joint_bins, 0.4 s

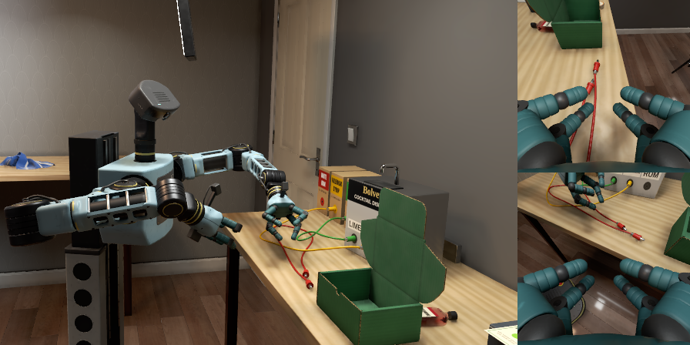R joints 90 123 -75 138 -43 56 -134, 352 -284 153, 51 64 -57, 78 -62 0, 33, tips 19 -25 109, 19 25 109, -19 21 131, -19 -21 131. L joints 100 36 -99 106 -77 27 -97, 497 -76 108, 25 -81 -53, -95 -30 0, 34, tips 19 25 110, 19 -25 109, -19 -21 131, -19 21 131. Torso joints 605. Base. Camera 507 -1488 546, -7 98 -18, 100 8 4

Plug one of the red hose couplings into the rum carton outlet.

128 128 128 128 128 128 128 75 128 128 128 128 128 128 128 128 128 128 128 128 105 88 142 79 144 134 94 76 128 128 128 128 128 128 128 128 128 128 128 128 128 128 128 128
